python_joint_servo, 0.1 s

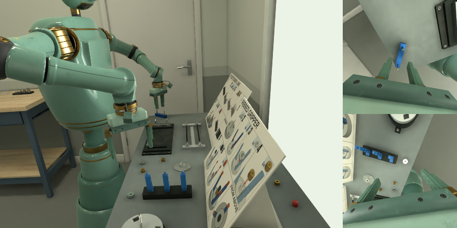R joints 104 90 -124 122 -127 83 -109, 301 -425 170, 1 0 -100, -87 -50 0, 110. L joints 48 68 -82 119 82 -83 41, 314 319 73, 0 0 -100, -62 -79 0, 40. Torso joints 462. Base. Camera 478 -1079 508, -7 94 -33, 100 4 -8
right.servo_j([1.807, 1.572, -2.171, 2.137, -2.224, 1.454, -1.902])
right.gripper.move(0.110)
left.servo_j([0.844, 1.191, -1.428, 2.070, 1.439, -1.441, 0.708])
left.gripper.move(0.040)
torso.move(0.462)
base.move(0.000, 0.000, 0.000)

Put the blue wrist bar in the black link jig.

left.servo_j([0.831, 1.175, -1.432, 2.048, 1.419, -1.424, 0.701])
